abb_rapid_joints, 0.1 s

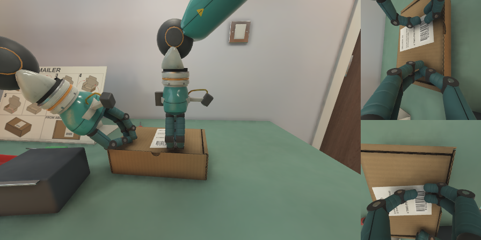R joints 126 56 -125 105 -75 50 90, 484 -180 67, 4 -2 -100, -89 46 -4, 11, tips 0 -15 129, 12 13 130, -12 13 130. L joints 78 39 -58 94 73 -50 23, 542 -73 85, 23 -66 -71, -66 43 -61, 0, tips 0 5 144, 12 -2 146, -12 -2 146. Torso joints 437. Base. Head -27 18. Camera 186 -42 238, 85 -43 -31, -45 -89 0
T_ROB_R: MoveAbsJ [126.4,56.4,-124.5,105.4,-75.4,50.1,90.1], vmax, fine, tool0;
T_ROB_R: g_MoveTo 10.8;
T_ROB_R: Set_thumb [0.0,-14.8,129.1];
T_ROB_R: Set_index [11.5,12.9,130.0];
T_ROB_R: Set_middle [-11.5,13.2,130.1];
T_ROB_L: MoveAbsJ [77.6,38.6,-58.2,93.7,72.8,-49.7,22.8], vmax, fine, tool0;
T_ROB_L: g_MoveTo 0.0;
T_ROB_L: Set_thumb [0.0,5.2,144.3];
T_ROB_L: Set_index [11.5,-1.7,146.2];
T_ROB_L: Set_middle [-11.5,-1.9,146.0];
Set_torso [437.1];
Set_base [0.0,0.0,0.0];
Set_head [-26.8,18.1];

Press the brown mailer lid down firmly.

T_ROB_R: MoveAbsJ [125.9,54.1,-123.9,104.9,-75.1,50.1,91.7], vmax, fine, tool0;
T_ROB_R: g_MoveTo 15.8;
T_ROB_R: Set_thumb [0.0,-15.5,130.2];
T_ROB_R: Set_index [11.5,17.9,133.0];
T_ROB_R: Set_middle [-11.5,17.7,133.1];
T_ROB_L: MoveAbsJ [77.5,38.2,-58.5,92.8,73.2,-49.8,22.4], vmax, fine, tool0;
T_ROB_L: Set_thumb [0.0,2.5,142.9];
T_ROB_L: Set_index [11.5,1.4,145.1];
T_ROB_L: Set_middle [-11.5,3.0,144.7];
Set_torso [436.2];
